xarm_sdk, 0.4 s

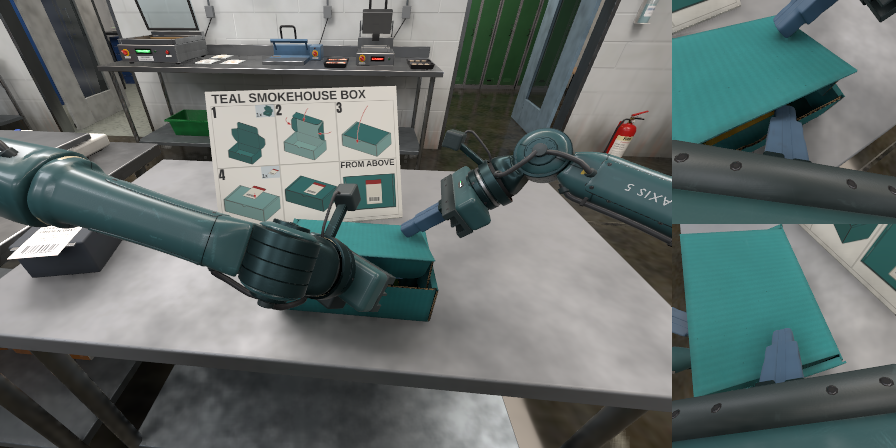R 537 -82 110, 12 71 -69, 99 -17 0, 0. L 442 -24 90, 59 -48 -65, -63 -77 -1, 0. Base. Head 5 36. Camera 116 7 412, 81 7 -58, 8 -100 0
right.set_servo_cartesian([536.6, -81.7, 109.8, 179.8, -46.4, 80.3])
right.set_gripper_position(0)
left.set_servo_cartesian([441.5, -24.5, 89.7, -179.3, -49.8, -39.8])
left.set_gripper_position(0)
base.move(0.0, 0.0, 0.0)
head.move(4.8, 35.5)

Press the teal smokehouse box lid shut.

right.set_servo_cartesian([530.0, -82.1, 86.8, 180.9, -45.4, 80.0])
right.set_gripper_position(2)
left.set_servo_cartesian([423.6, -3.6, 113.2, -179.3, -49.8, -42.3])
left.set_gripper_position(1)
base.move(-0.1, 0.1, 0.0)
